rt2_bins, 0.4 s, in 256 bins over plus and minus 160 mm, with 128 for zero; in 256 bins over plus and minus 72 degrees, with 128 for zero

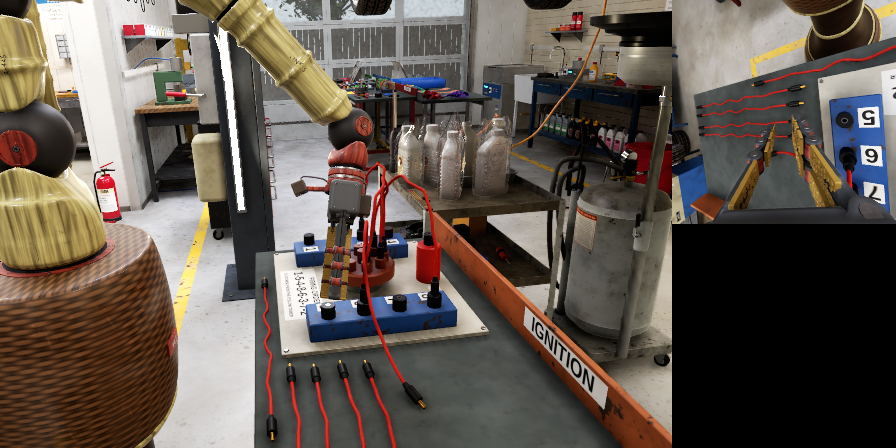R 501 -36 152, -16 -45 -88, -2 89 -45, 26. Base. Camera 479 -814 548, 3 94 -34, 100 -5 -4

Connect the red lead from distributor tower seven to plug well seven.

0 168 86 112 151 118 77 205 128 128 128
